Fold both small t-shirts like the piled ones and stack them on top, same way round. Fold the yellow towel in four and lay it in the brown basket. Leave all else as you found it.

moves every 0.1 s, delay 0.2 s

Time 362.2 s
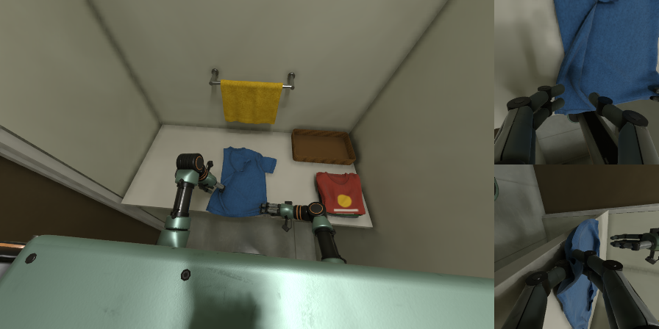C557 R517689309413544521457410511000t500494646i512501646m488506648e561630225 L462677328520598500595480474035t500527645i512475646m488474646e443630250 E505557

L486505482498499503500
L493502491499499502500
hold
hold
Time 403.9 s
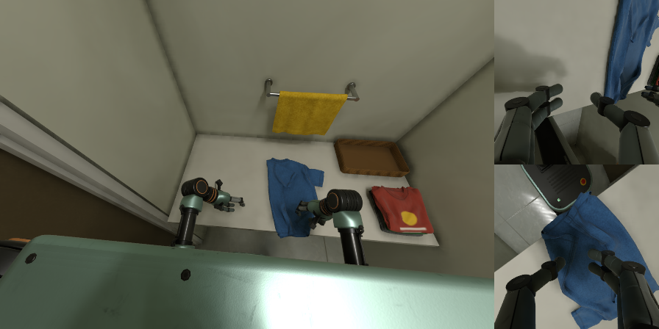C557 R562675299485598510424482562033t500474645i512525646m488525646e568628215 L488680312558582501582442502041t500529645i512472647m488471646e448629232 E505557

R509496511498519498500
R509496511498519498500
R509496512498519498500
R509497512497519498500
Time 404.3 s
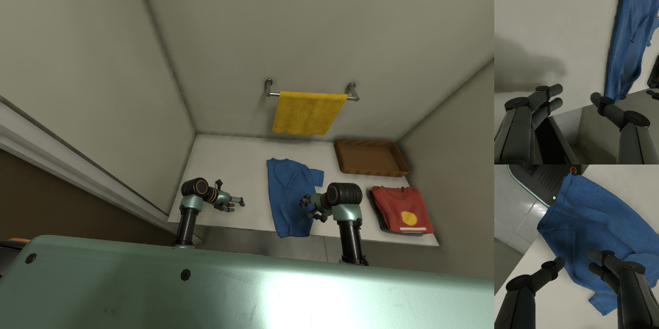C557 R566673304491599510443487581033t500474645i512525646m488525646e568629220 L488680312558582501582442502041t500529645i512472647m488471646e448629232 E505557

R509497512497519499500
R509497512497519499500
R509498512498519499500
R509498512498519499500
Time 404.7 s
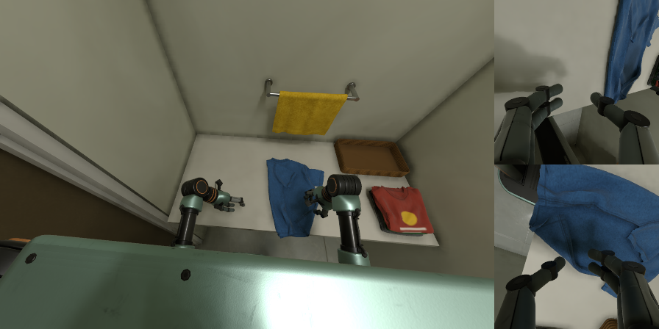C557 R570672309495600508467491594033t500474645i512525646m488525646e569630227 L488680312558582501582442502041t500529645i512472647m488471646e448629232 E505557

R509498512498519499500
R509498513498519499500
R509499513498519500500
R509499512498518500500
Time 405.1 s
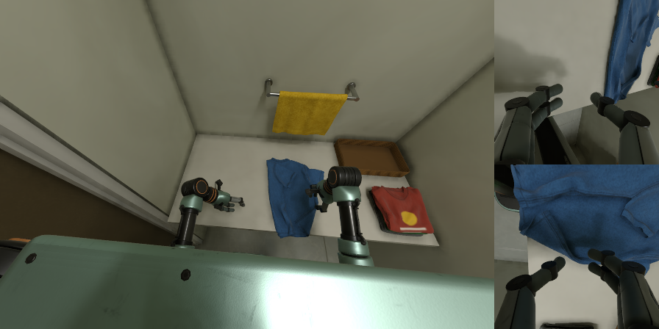C557 R574672315498600505494495600033t500474645i512525646m488525646e570630234 L488680312558582501582442502041t500529645i512472647m488471646e448629232 E505557

R506499507499511500500
hold
hold
hold
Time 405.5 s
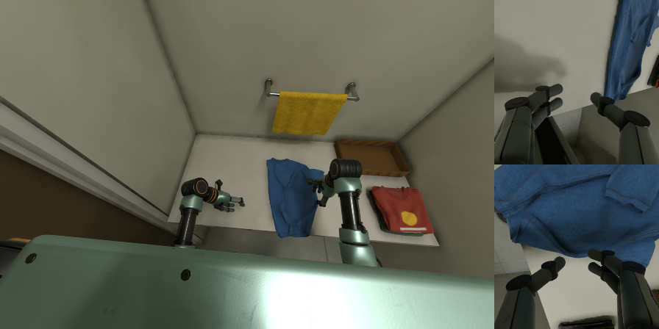C557 R578672319499600502517498598033t500474645i512525646m488525646e573629240 L488680312558582501582442502041t500529645i512472647m488471646e448629232 E505557

hold
R503500504499508500500
R506500509499516500500
R508500513499520500500
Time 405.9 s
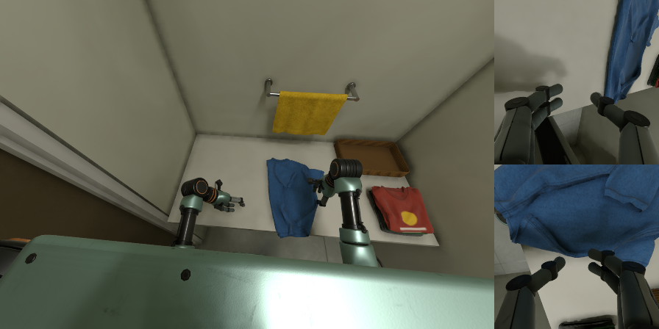C557 R578672319499600503517498598033t500474645i512525646m488525646e573629240 L488680312558582501582442502041t500529645i512472647m488471646e448629232 E505557

R509500513499520499500
R509501512499519499500
R508501512499519500500
R508500513500519500500
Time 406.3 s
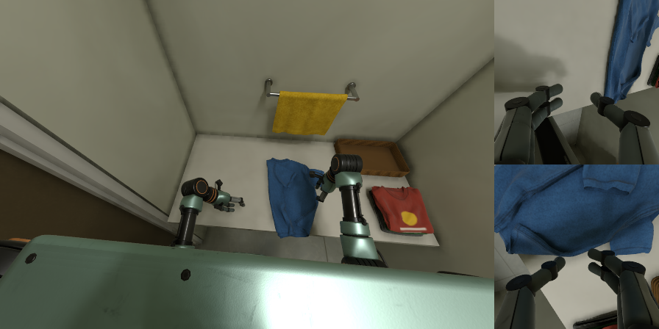C557 R581672324500600501542499591033t500474645i512525646m488525646e574628246 L488680312558582501582442502041t500529645i512472647m488471646e448629232 E505557

R509501513500519500500
R509501512501519500500
R509501512501519500500
R508502512500520500500
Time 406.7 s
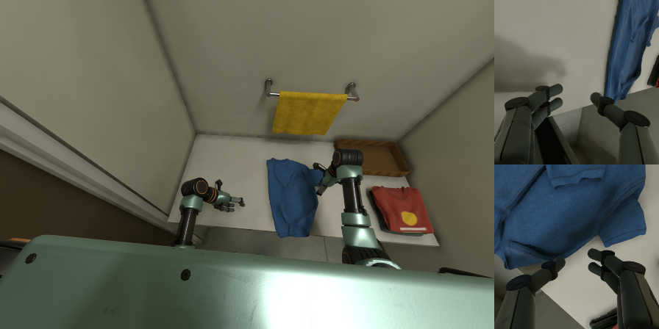C557 R585673330500600499565500576033t500474645i512525646m488525646e576626252 L488680312558582501582442502041t500529645i512472647m488471646e448629232 E505557

R508502513500519500500
R507503512500519499500
R507503512501519499500
R507503513501520499500
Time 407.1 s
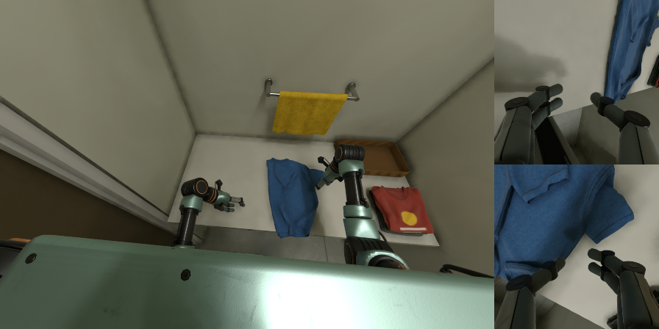C557 R588674335500600499583501555033t500474645i512525646m488525646e578624257 L488680312558582501582442502041t500529645i512472647m488471646e448629232 E505557

R508503513500519500500
R507504513500519500500
R506506513501519499500
R506506513501519499500
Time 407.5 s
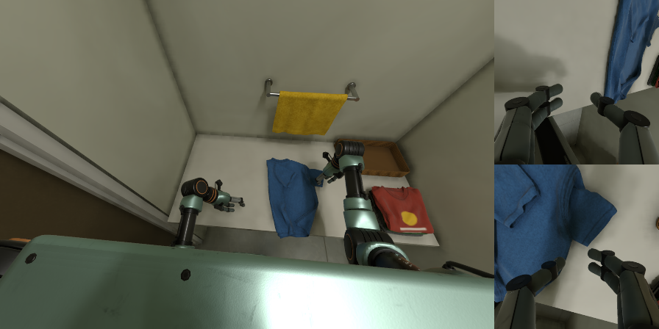C557 R592676341500600499595500530033t500474645i512525646m488525646e579622262 L488680312558582501582442502041t500529645i512472647m488471646e448629232 E505557

R506505513501519499500
R505506513500519499500
R505507513500519499500
R505506514501519499500
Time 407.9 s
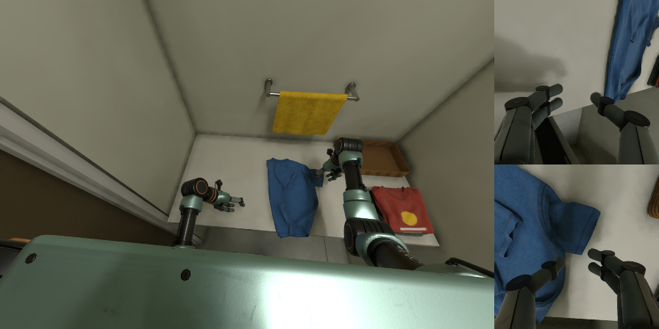C557 R595679346501600500600499503033t500474645i512525646m488525646e579619268 L488680312558582501582442502041t500529645i512472647m488471646e448629231 E505557

R505506513501518499500
R504505510500515499500
R503503506500511500500
R501500502501506500500
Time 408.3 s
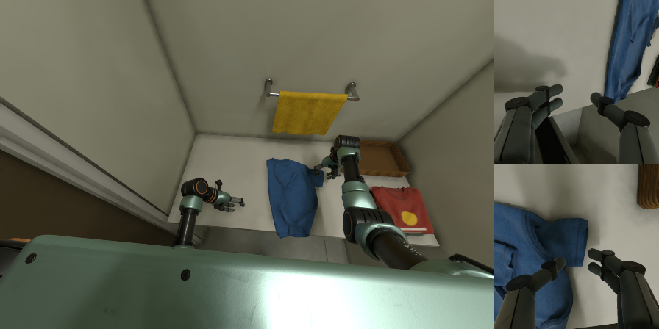C557 R597682352502600499597498476033t500474645i512525646m488525646e579615275 L488680312558582501582442502041t500529645i512472647m488471646e448629231 E505557

R501499500
hold
hold
hold
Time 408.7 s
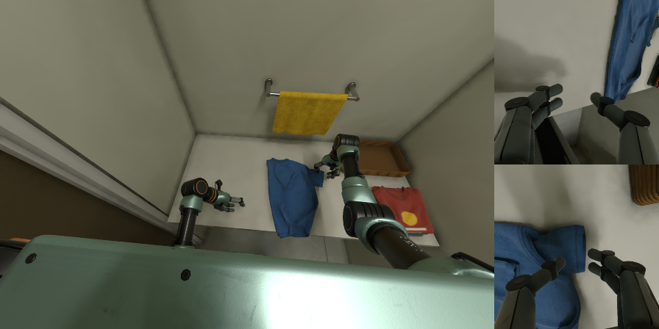C557 R598683354502600499594498466033t500474645i512525646m488525646e579613277 L488680311558582501582442502041t500529645i512472647m488471646e448629231 E505557

hold
R499498500
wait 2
R499499499
hold
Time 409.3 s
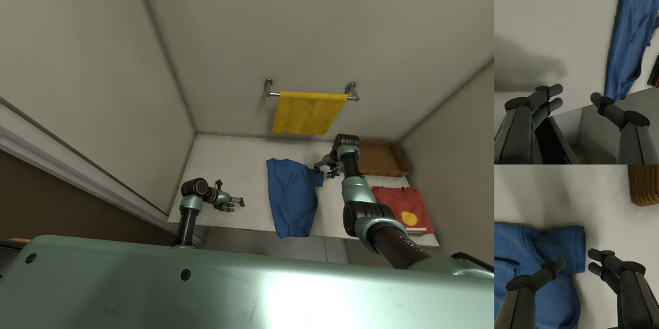C557 R598683354502600499594498466033t500474645i512525646m488525646e579613278 L488680311558582501582442502041t500529645i512472647m488471646e448629231 E505557

hold
R500501499
R500505499
R499508499
R499510498
R499510498
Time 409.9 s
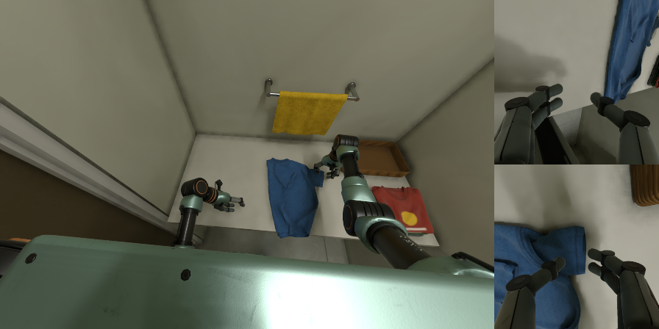C557 R598685354502600500594498466033t500474645i512525646m488525646e579613278 L488680312558582501582442502041t500529645i512472647m488471646e448629231 E505557

R500511498
R500510499
R499510499
R499508500
